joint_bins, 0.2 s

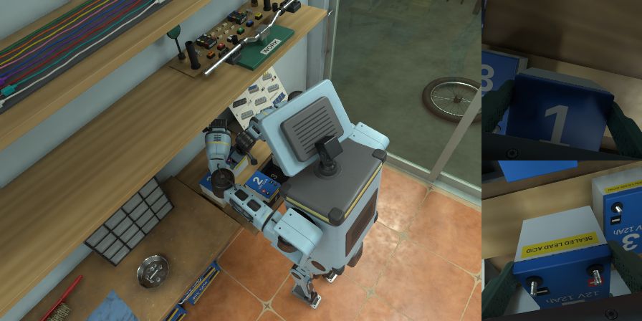R joints 107 10 -93 94 78 -85 82, 477 20 211, 36 1 -93, -3 100 -1, 99. L joints 105 3 -94 54 89 -84 -128, 599 23 210, 20 1 -98, 3 -100 0, 99. Torso joints 519. Base. Camera -289 634 1474, 47 -39 -79, -76 -64 -14

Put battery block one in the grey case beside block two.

134 120 133 140 133 119 148 206 135 153 129 177 130 123 152 206 128 128 128 128
